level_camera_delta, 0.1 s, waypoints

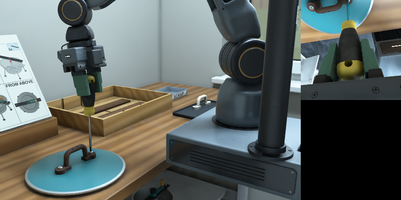R -153 166 751, 13 99 -10, 57 1 82, 32. Base. Camera 368, 0 25 97, 100 1 0

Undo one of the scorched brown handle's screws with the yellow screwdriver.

R500504504503400499490
